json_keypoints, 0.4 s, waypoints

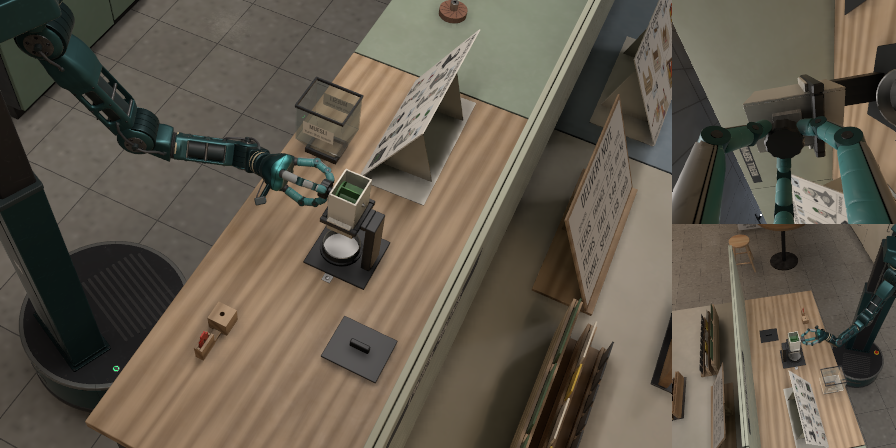R 441 -495 220, 42 -91 -2, 57 28 -77, 37, tips 0 -25 151, 22 13 152, -25 15 151. Base. Camera -348 -1371 1733, 40 42 -81, 77 -64 5
{"arm": {"points": [390.5, -386.3, 222.2, 425.0, -503.0, 242.2, 457.5, -487.1, 198.7], "thumb": [0.0, -25.0, 151.2], "index": [22.3, 12.9, 151.7], "middle": [-25.2, 14.5, 151.2]}, "base": [0.0, 0.0, 0.000]}

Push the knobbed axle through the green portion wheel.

{"arm": {"points": [389.9, -387.2, 222.2, 427.0, -502.7, 239.3, 455.1, -488.8, 201.6], "thumb": [0.0, -44.0, 150.2], "index": [33.3, 18.9, 150.7], "middle": [-37.2, 21.5, 150.2]}}
